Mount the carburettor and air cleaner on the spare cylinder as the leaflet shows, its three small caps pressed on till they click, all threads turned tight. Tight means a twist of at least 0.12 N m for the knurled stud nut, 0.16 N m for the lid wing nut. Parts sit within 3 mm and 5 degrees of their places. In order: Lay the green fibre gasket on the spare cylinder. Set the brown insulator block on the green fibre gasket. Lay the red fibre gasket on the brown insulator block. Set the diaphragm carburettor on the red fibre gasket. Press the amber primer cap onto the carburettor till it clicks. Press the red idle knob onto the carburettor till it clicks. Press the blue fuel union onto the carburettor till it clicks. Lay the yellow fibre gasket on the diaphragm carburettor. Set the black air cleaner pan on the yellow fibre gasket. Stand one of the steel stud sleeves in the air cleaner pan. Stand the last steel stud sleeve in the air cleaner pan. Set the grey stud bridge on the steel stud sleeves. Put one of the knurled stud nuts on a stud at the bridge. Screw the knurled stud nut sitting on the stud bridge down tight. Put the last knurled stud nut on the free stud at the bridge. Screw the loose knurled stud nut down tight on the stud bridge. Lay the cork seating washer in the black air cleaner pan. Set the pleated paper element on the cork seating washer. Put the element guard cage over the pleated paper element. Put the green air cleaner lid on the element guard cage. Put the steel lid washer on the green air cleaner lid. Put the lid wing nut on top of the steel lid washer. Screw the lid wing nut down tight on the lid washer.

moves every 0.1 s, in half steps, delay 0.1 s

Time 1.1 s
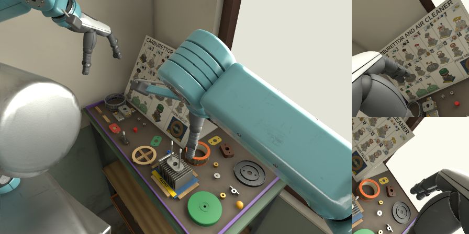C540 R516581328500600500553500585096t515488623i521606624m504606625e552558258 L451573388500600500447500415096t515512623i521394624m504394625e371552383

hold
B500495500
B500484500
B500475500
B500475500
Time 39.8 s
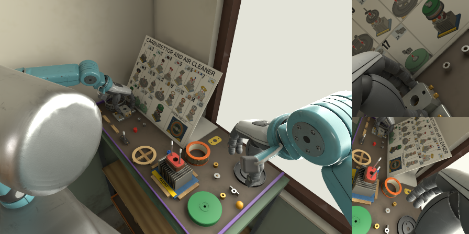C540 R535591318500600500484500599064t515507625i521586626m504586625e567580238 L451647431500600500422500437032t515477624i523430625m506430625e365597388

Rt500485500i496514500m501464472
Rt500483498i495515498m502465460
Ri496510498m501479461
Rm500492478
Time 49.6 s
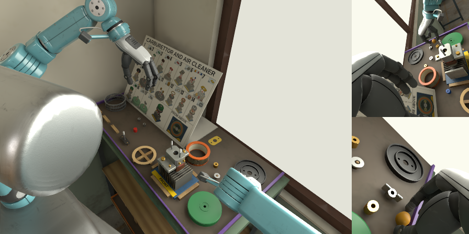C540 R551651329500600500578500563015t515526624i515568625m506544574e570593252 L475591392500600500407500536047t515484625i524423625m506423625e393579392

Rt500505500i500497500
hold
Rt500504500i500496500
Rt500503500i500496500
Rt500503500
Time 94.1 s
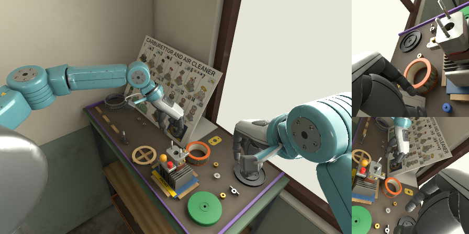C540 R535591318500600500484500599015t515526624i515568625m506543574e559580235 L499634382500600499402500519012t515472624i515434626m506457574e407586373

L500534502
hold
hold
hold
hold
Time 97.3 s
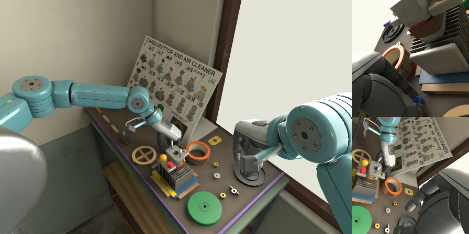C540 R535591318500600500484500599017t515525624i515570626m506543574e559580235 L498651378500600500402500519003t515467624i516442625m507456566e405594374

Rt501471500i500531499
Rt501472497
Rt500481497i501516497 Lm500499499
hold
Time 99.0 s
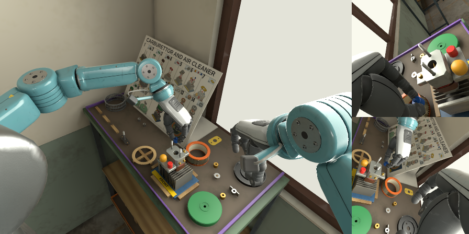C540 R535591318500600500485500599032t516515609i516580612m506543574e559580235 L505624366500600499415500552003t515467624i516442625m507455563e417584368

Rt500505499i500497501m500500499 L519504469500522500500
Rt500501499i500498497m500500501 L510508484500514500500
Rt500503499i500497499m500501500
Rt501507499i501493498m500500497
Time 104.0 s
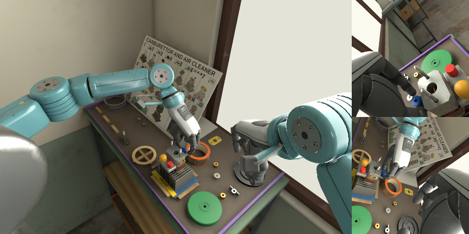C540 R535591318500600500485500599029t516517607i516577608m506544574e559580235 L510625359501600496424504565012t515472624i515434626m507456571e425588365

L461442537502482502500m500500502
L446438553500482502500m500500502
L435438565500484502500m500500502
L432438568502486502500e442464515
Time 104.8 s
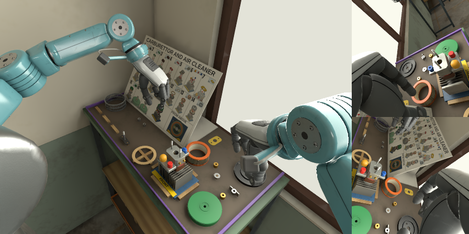C540 R535591318500600500484500599029t516517607i516577608m506544574e559580235 L485600382501600499410501544012t515472624i515434626m506456574e403575371

L449458551502486502500
L463468536502490500500e481480497
L481484519
hold
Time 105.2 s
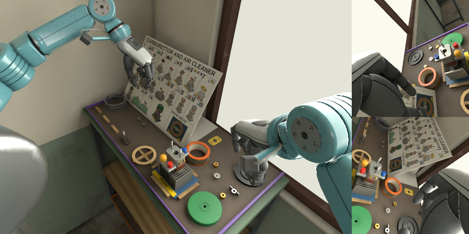C540 R535591318500600500485500599029t516517607i516577608m506544574e559580235 L475591392501600500407501536012t515472624i515434626m506456574e397571372

hold
hold
hold
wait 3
B503500505
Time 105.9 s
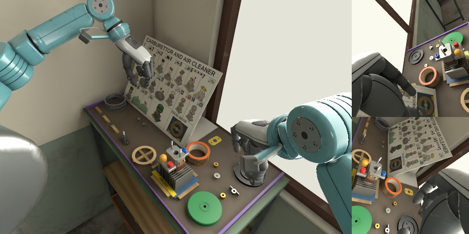C540 R535591318500600500485500599029t516517607i516577608m506544574e559580235 L475591392501600500407500536012t515472624i515434626m506456574e397570372

B510499519
L500502502 B517499536
B522499545
B520500542
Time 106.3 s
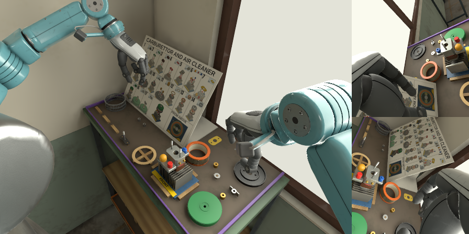C540 R534591327500600500479500598029t516517607i516577608m506544574e561580246 L469591398500600500405500530012t515472624i515434626m506456574e392570373

B513500528
hold
hold
hold
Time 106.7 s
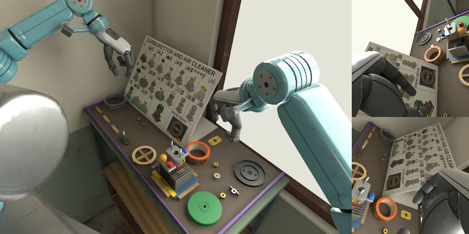C540 R529591343500600500470500595029t516517607i516577608m506544574e564580264 L458592408501600500402501522012t515472624i515434626m506456574e384570375

hold
hold
hold
hold
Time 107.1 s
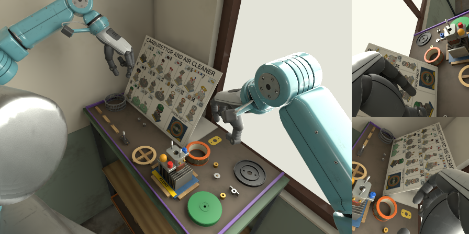C540 R529591342500600500471500596029t516517607i516577608m506544574e564580263 L459591407500600500402500522012t515472624i515434626m506456574e384570375

R505520521500496500500t500502500i500499500 L518500483500504500500
R513542544500492500500t501504499i501497499m500500499 L537500466500510500500
R520564564500488500500t500502500i500498500m500499500 L555500451500514500500
R524574577500486500500t500503499i500497499m500500499 L560500444500516500500
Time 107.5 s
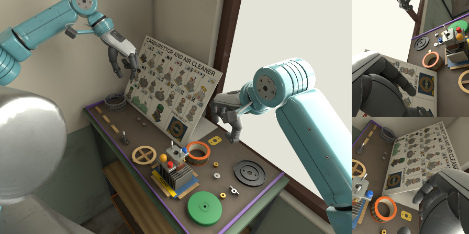C540 R531597348500600500467500594025t516519607i516575607m506544574e564581266 L464591402500600500404500527012t515472624i515434626m506456574e386570375

R523580583500486500500t500499500i500500501m500500501 L553500449500514500500
R526584585502486500500 L539500463498510500500
R526584587502484500500i500501500e485528561 L521498480e515492496
R526584587502484500500e478526568 L507498493500502500500
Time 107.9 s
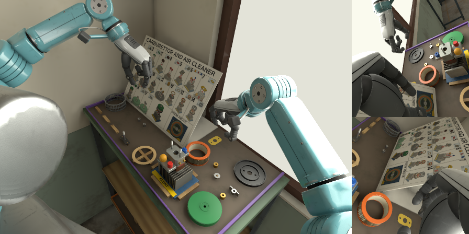C540 R536615366499600499456500590025t516519606i516575608m506544575e563588278 L474591392500600500407500535012t515472624i515434626m506456574e394570374

R524582587502486500500 L500500500
R526582587502486498500
R526582585502486498500
R523576579502486500500
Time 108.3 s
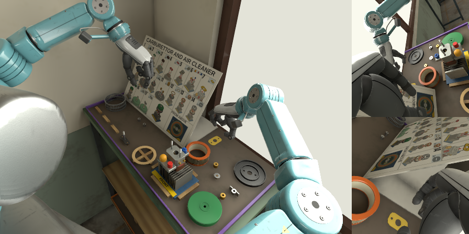C540 R542633385499600499446501584026t516519606i516575607m506544575e556594294 L475591392500600500407500536012t515472624i515434626m506456574e395569373

R519560566502488500500
R514546548502492498500
R506524525502496498500
hold
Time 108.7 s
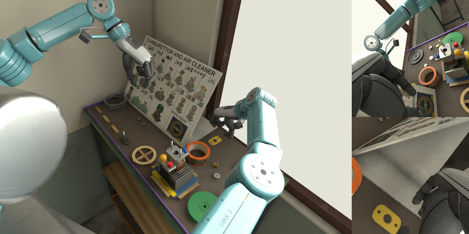C540 R545645397499600499440500580026t516519606i516575607m506544575e541599312 L475591392500600500407500536012t515472624i515434626m506456574e395569373

R502498502
hold
hold
R489526494
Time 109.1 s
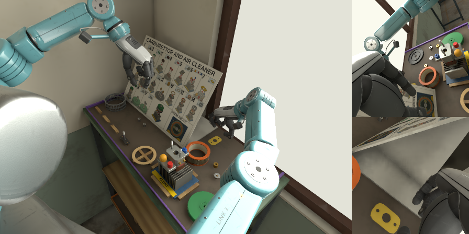C540 R545645398500600500440500580026t516519606i516575607m506544575e539599314 L475591392500600500407500536012t515472624i515434626m506456574e395569373

R479550485
R481554485
R486542490
R493524495
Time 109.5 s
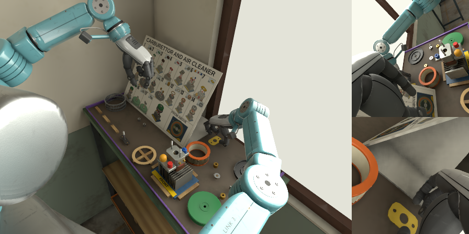C540 R542654395500600500440500580026t516519606i516575607m506544575e544605309 L475591392500600500407500536012t515472624i515434626m506456574e395569373

R498508498
Ri500500501
Rt500503500i500498501
Rt501505500i501496501
Ri501495500
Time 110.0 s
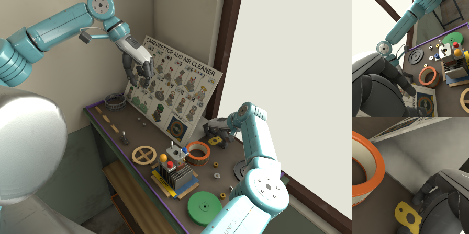C540 R541656395500600500440500580025t516519606i516575607m506544575e545607308 L475591392500600500407500536012t515472624i515434626m506456574e395569373

Ri501495500
Ri500495500
Ri500495500
Rt500502500i500495500
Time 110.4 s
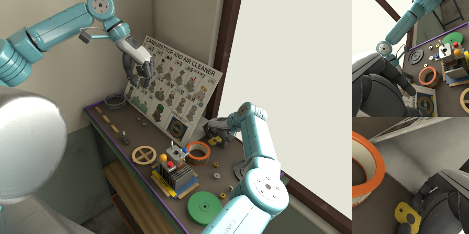C540 R541656395499600500440500580018t517524606i517570607m506544575e545607308 L475591392500600500407500536012t515472624i515434626m506456574e395569373

Rt500503500i500495500
Rt500504500i500496501
Rt500501499i500499499m500500499
Rt500503498i501497498m500500497
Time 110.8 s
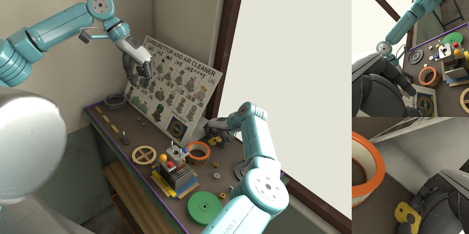C540 R541656395500600500440500580016t517524607i517567608m506544575e545607308 L475591392500600500407500536012t515472624i515434626m506456574e395569373

hold
Rt500504499i501495499m500500497
Rt500503499m500500497
Rm500500497
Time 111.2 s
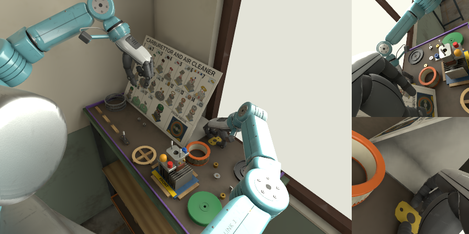C540 R541656395500600500440500580016t517525606i518568607m506544572e545607308 L475591392500600500407500536012t515472624i515434626m506456574e395569373

Rm500500497
hold
R500498500m500500497
R503474495500506500500e516480485
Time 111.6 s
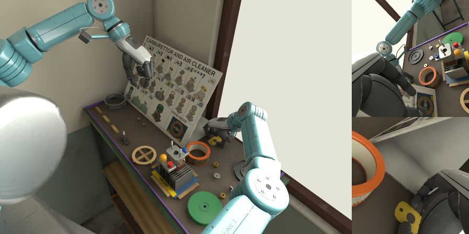C540 R541656395500600500440500580016t517525607i518567608m506544568e545607308 L475591392500600500407500536012t515472624i515434626m506456574e395569373

R508444489500514500500
R513414478500528500500m500501498
R511398468500542500500
R501400457500558500500
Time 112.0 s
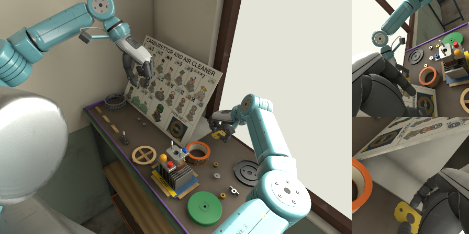C540 R543642391500600500453500588016t517525607i518567608m506544565e550601303 L475591392500600500407500536012t515472624i515434626m506456574e395569373

R484416452500568500500
R459444448500570502500e525450443
R437468445500568502500e514460461
R422472440500564502500e503462481
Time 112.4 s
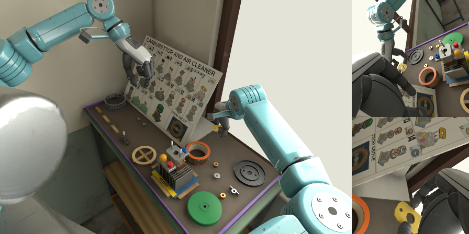C540 R538627381501600500500500600016t517525607i518567608m506545565e559589288 L475591392500600500407500536012t515472624i515434626m506456574e395569373

R413464435498558502500
R408454433498550502500
R406452434498544502500
R411460435498546502500e466448540
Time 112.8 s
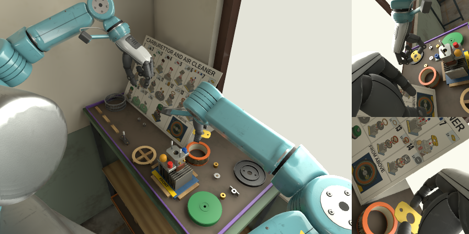C540 R520619366500600501540499592016t517525607i518567608m506545565e558581287 L475591392500600500407500536012t515472624i515434626m506456574e395569373

R415468438498550502500e455446548
R434492454496552501500e453454550
R457514470496550501500e452458544
R480518487498534500500e466472528
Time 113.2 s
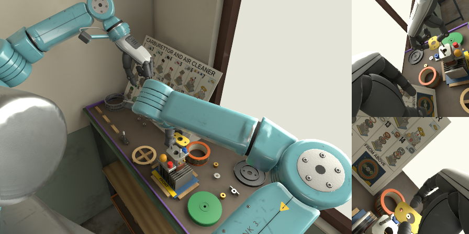C540 R504614355500600501570499571016t517525607i518567608m506545565e550571296 L475591392500600500407500536012t515472624i515434626m506456574e395569373

R493506495498514500500
hold
hold
hold
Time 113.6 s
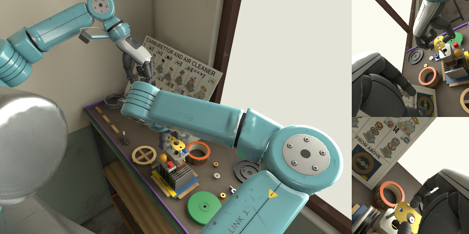C540 R503616354500600501578500563016t517525607i518567608m506545565e546567299 L475591392500600500407500536012t515472624i515434626m506456574e395569373

hold
hold
R498502500
hold
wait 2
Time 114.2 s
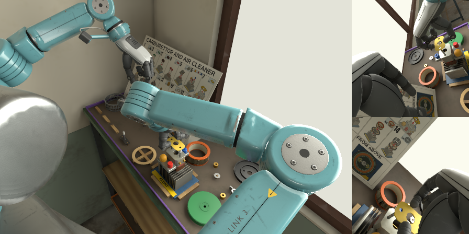C540 R502616354500600500577500563016t517525607i518567608m506545565e545567299 L475591392500600500407500536012t515472624i515434626m506456574e395569373

R500502500502500498500e498492498
R502504500e495488497
R502506500e493488497
R502508500e495490497
R500508500
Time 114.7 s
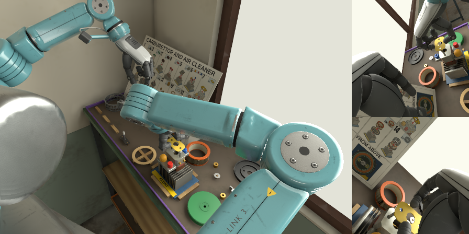C540 R503617354501600501578499563016t517525607i518567608m506545565e545565299 L475591392500600500407500536012t515472624i515434626m506456574e395569373

R500508500
hold
hold
hold
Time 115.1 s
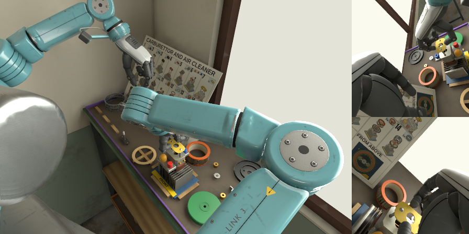C540 R503619354501600501577499563016t517525607i518567608m506545565e545565299 L475591392500600500407500536012t515472624i515434626m506456574e395569373

hold
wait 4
R502516500
R502530500
R500532500
